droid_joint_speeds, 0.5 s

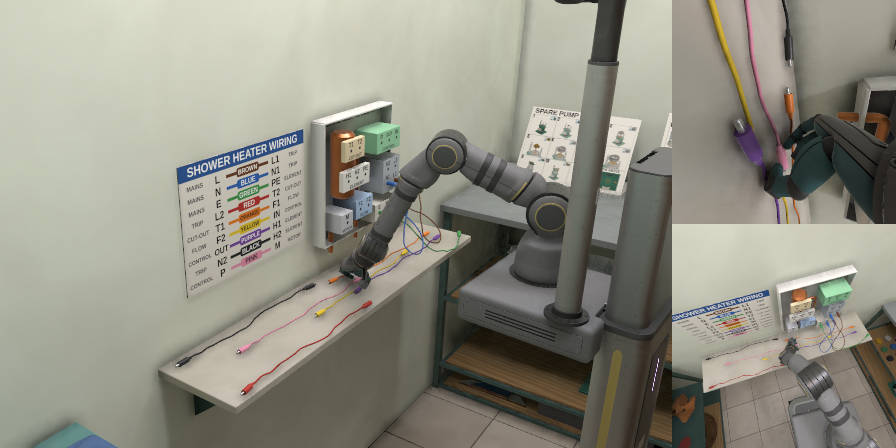R joints -23 57 -1 96 82 -39 -85, 552 56 2, 4 -59 -81, 100 7 0, 14, tips 14 21 91, 14 58 92, 6 36 62. Torso joints 589. Base. Camera -471 1410 835, 59 -72 -37, -77 -63 1

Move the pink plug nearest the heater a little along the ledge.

[0.09, -0.22, 0.04, 0.16, 0.04, 0.17, -0.06, 0.84, -0.001, 0.002, 0.001, -0.001, -0.002, 0.000, 0.000, 0.000, 0.000, 0.000, 0.000, 0.000, 0.000]
